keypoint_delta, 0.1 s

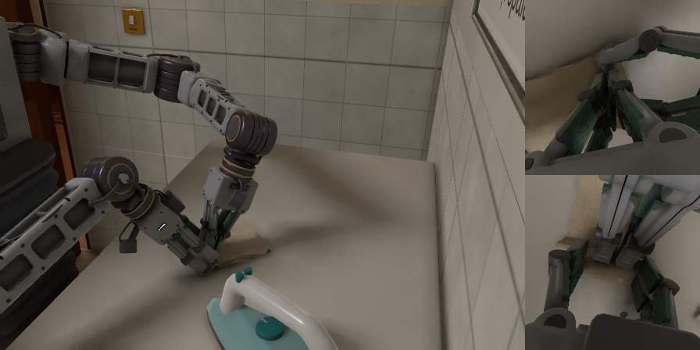R -127 556 777, 54 80 27, 44 0 -90, 70. L -103 552 790, -36 91 -19, -81 -40 -42, 3. Camera 584, 0 46 89, 100 0 0

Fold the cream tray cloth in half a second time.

R500506500502501495497500503 L500500500497499498504502502
